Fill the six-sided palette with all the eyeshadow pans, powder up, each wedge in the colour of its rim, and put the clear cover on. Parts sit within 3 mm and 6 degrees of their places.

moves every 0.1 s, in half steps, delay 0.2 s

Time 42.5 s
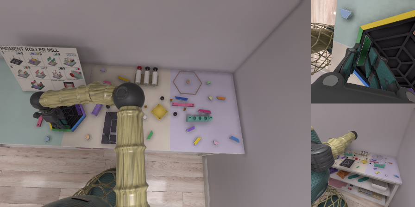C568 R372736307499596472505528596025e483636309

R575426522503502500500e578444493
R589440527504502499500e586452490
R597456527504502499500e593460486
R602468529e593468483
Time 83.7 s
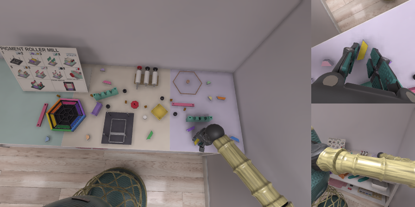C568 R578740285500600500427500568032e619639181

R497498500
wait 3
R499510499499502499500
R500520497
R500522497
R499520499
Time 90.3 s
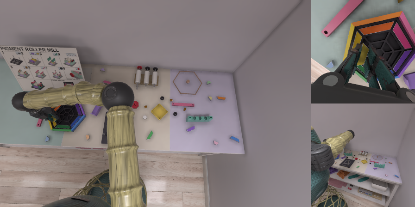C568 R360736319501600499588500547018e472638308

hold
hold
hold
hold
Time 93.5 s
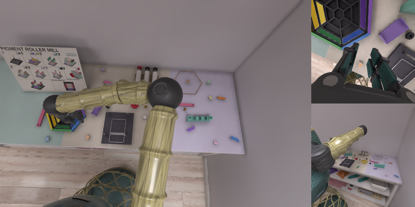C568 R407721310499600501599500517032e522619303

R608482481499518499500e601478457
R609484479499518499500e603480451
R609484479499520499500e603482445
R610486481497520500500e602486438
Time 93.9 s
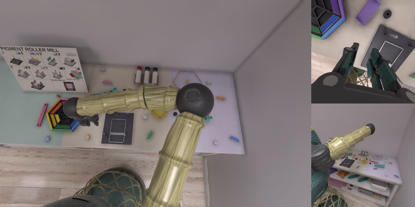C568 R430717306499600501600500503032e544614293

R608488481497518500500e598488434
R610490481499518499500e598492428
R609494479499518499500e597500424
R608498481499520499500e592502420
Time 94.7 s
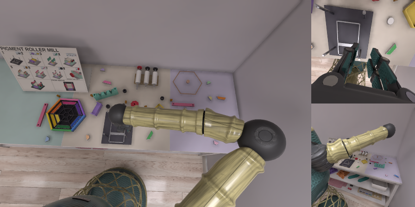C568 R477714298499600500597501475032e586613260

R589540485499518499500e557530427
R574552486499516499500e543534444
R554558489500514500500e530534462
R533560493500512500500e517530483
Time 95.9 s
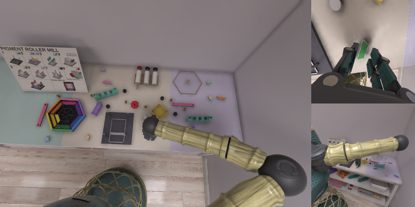C568 R505740293500600500587500451032e601628244

hold
hold
R500510500
R500520500
R500522500
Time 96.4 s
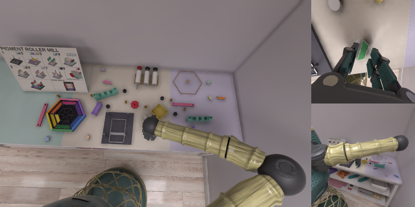C568 R505740293500600500587500451032e601629245

R499518501
R499514501
R499510499501500499500
hold
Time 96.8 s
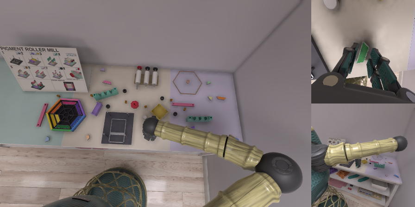C568 R505744293500600500587500451032e600630246

hold
hold
R500500500500502500480
hold
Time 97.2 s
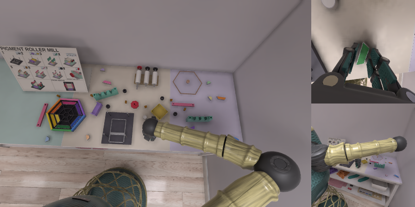C568 R505745293500600500587500451032e600631247

R500500500500500500500
hold
hold
hold
R497498500500500500490
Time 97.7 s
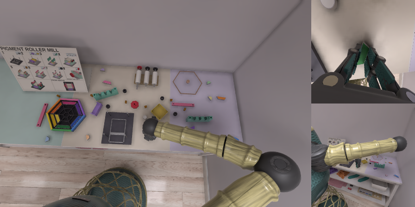C568 R505745293500600500587500450018e600631246

Re504506496
R497498500
hold
R497498500
hold
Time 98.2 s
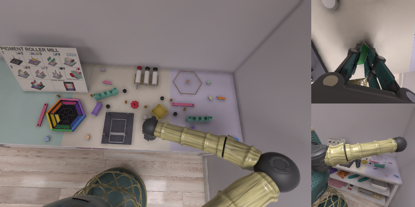C568 R505745293500600500587500450018e600631246

hold
hold
hold
R497474500500494500500
R494444500500488500500
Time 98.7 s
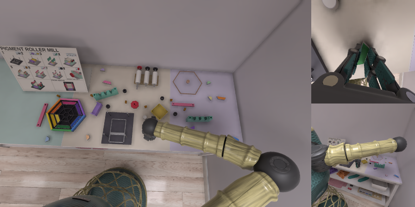C568 R505745293500600500587500450018e600631246

R487416501500476500500e501454487
R477406503500466500500e496452493
R459408507499462499500e482448515
R441418508499462499500e466450537
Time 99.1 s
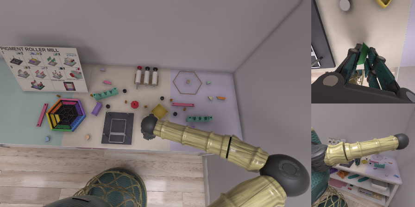C568 R502729293500600501594501465018e600623244

R422430512500462500500e453454555
R411444512500462500500e445460566
R404462514500460500500e429468579
R400478515499460501500e423478582
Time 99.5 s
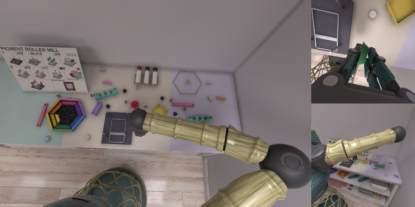C568 R486714296500600501600500493018e591612255

R397488515499462501500e419488583
R395496514500462500500e415494582
R395504514501462501500e411498577
R395508514501462501500e409506573
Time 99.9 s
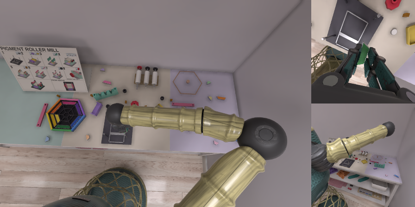C568 R465711299501600500597499522018e573609273

R395512514501462501500e408512569
R398516514501462501500e408516563
R397518515500462500500e405518560
R397520515499462501500e405520555
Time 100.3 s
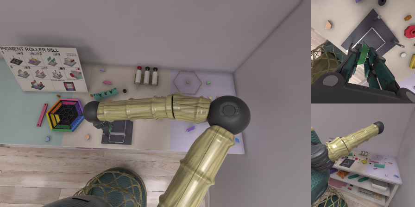C568 R442713302501600500587499549018e552611288

R398522514500462503500e404522548
R398522514501462501500e405524543
R398522514501462501500e404528539
R398522514501462501500e404528534
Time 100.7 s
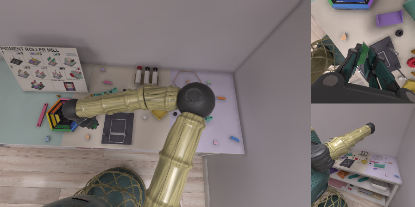C568 R420718305501600500570500572018e531615299

R400524515501462501500e405530529
R400526515501462501500e404532525
R402524515501462501500e407532519
R407526514501464501500e411534515
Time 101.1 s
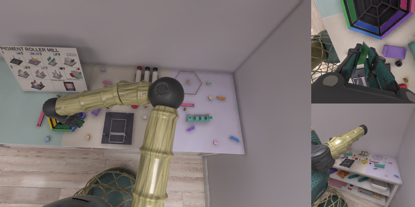C568 R398723308501600499546500589018e509622306

R414526512501466501500e418532511
R424526511501470501500e428530507
R436526510501474501500e439530504
R449528508501478501500e450524501
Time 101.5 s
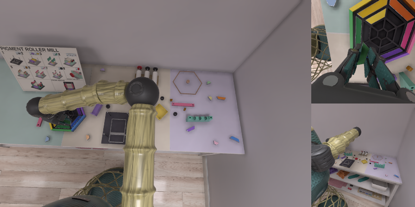C568 R379728310501600499523500597018e491629308

R470532507501482501500e467524501
R489532506503486500500e487522501
R499526501501490501500
R501522499501492501500
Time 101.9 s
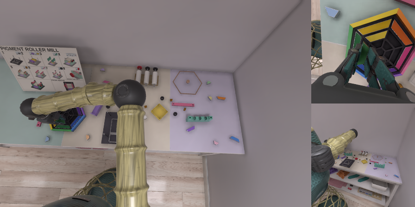C568 R371735311500600500508500600018e483634309

R501510501
hold
hold
hold
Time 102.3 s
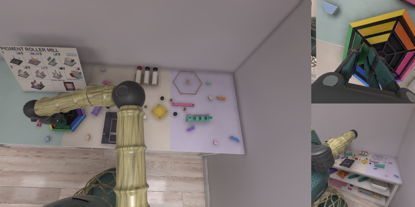C568 R371738311500600501505499600018e483636309

hold
R501500499
R503502500
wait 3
R500510500
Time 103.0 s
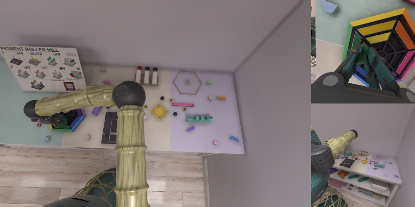C568 R372738311500600501505499600018e483636309

R500520500
R499522501
R500516500499500501510
R499508499499500501506
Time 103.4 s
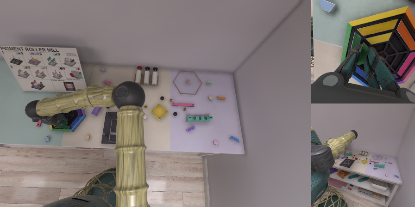C568 R372741312500600501505499600018e482637309

Re500508500
hold
R501500499
hold
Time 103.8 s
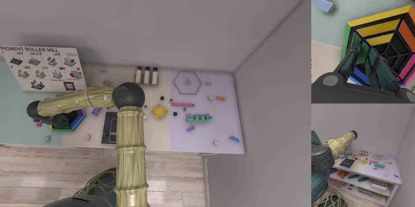C568 R371743312499600500505500600024e483639309

hold
hold
R503472500
R508444500500498500505e516464499
R530422499500496500500e537452497
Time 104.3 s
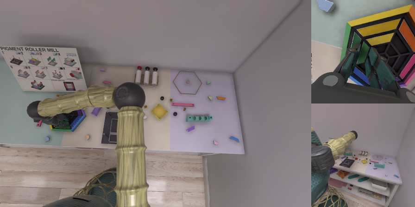C568 R372742311499600500505500600024e483637309

R551418497499492499500e559446495
R576426498499492499500e582448492
R591442498500492500500e593460489
R602456495500492500500e603466485
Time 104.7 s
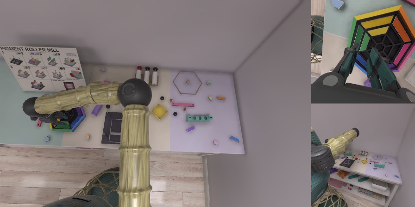C568 R379726311500600500501500600029e495626308

R608468495499492499500e603468479
R609476496499494499500e605476475
R610484495499494499500e606482471
R610490495499492499500e603488468
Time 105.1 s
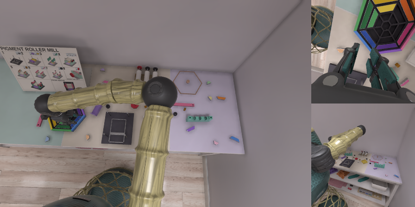C568 R401717310499600501495499600029e518619304

R610494495499492499500e602492464
R610496495499492499500e602492458
R612498496499492499500e602494452
R613502495499492499500e598498448
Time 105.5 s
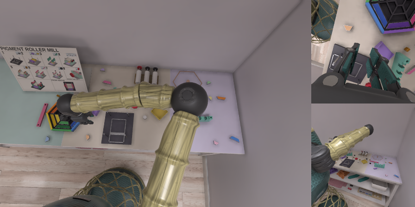C568 R425715309499600500490500600029e541617296

R612504493499492499500e596502444
R610504495500494500500e598500437
R609506496501494499500e591502435
R609508496500492497500e588506433
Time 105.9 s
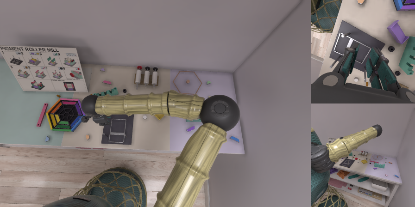C568 R449715308499600500484500599029e563617283

R608508495499492499500e584508428
R608508495499492499500e584508423
R608510495500492500500e578510420
R610512495501492499500e572510417
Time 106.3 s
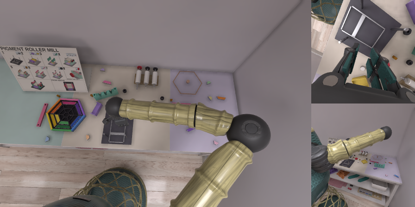C568 R473717307499600500479500598029e582619267

R608510495500494497500e565510418
R608510495499494499500e564516414
R606512496500492500500e561520411
R609514496501492499500e556518411
